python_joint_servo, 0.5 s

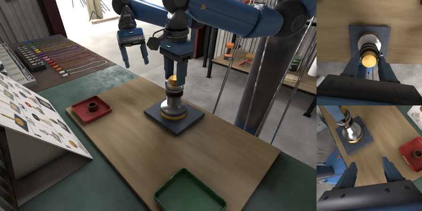R joints 27 13 96 37 -109 96, 506 -287 159, 19 54 -82, 94 -34 0, 66. L joints -36 29 79 0 -109 -152, 503 -90 165, 0 0 -100, -14 -99 0, 48. Torso joints 806. Base. Camera 886 257 441, -53 -60 -60, -73 68 -3
right.servo_j([0.463, 0.221, 1.684, 0.645, -1.909, 1.675])
right.gripper.move(0.066)
left.servo_j([-0.625, 0.514, 1.384, 0.003, -1.901, -2.660])
left.gripper.move(0.048)
torso.move(0.806)
base.move(0.000, 0.000, 0.000)

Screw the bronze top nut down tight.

left.servo_j([-0.624, 0.512, 1.386, 0.004, -1.901, -2.114])
